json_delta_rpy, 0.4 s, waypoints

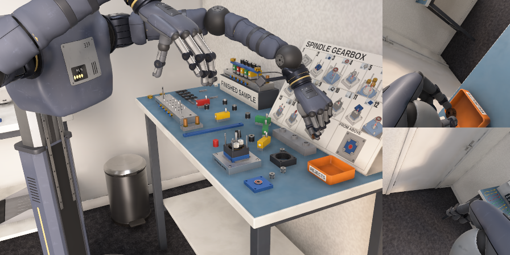R 559 -183 383, 0 0 -100, 100 0 0, 96, tips 15 -12 123, 21 106 124, 4 106 125, -13 107 122, -28 104 102. L 720 228 123, 18 18 -97, -69 72 1, 4, tips 15 -33 124, 16 -60 125, 7 -44 66, -10 -41 59, -22 -41 53. Base. Camera 939 -806 575, -47 80 -38, 87 49 -5

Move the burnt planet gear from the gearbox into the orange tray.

{"right": {"position": {"x": 0.0, "y": -0.3, "z": 0.2}, "rotation": {"roll": 0.1, "pitch": 0.0, "yaw": 0.0}}, "left": {"position": {"x": 46.1, "y": 6.3, "z": -56.2}, "rotation": {"roll": 0.4, "pitch": -0.4, "yaw": 18.6}, "grip": 0.00, "thumb": {"thumb_x": -0.1, "thumb_y": -5.2, "thumb_z": -1.5}, "index": {"index_x": 0.3, "index_y": 4.9, "index_z": -1.4}, "middle": {"middle_x": -0.1, "middle_y": 0.1, "middle_z": -0.2}, "ring": {"ring_x": -0.1, "ring_y": 0.3, "ring_z": 0.7}, "little": {"little_x": 0.3, "little_y": 0.5, "little_z": 0.6}}, "base": {"forward": 0.0, "left": -0.1, "turn_left": 0.0}}
